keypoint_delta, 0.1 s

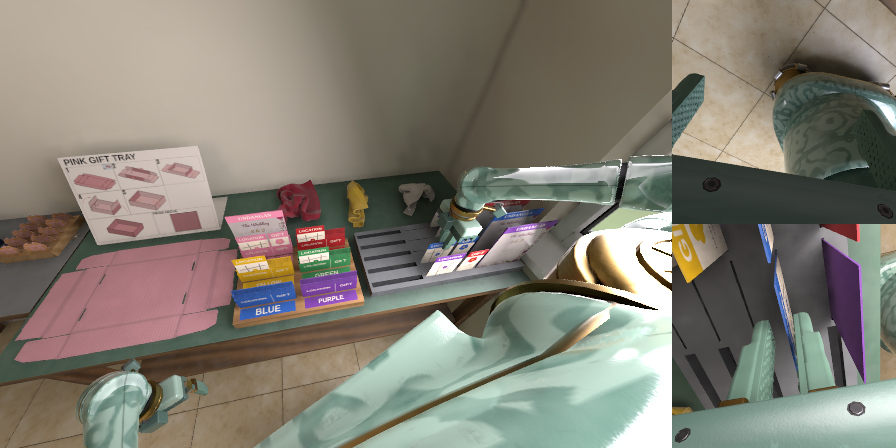R 314 517 395, 0 100 0, 18 0 -98, 16. L -382 696 35, 0 100 0, 85 0 53, 110. Base. Head -32 48. Camera 1431, 0 74 67, 100 0 0

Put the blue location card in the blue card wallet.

R500500499503500485497500516 L500500500 B500500500
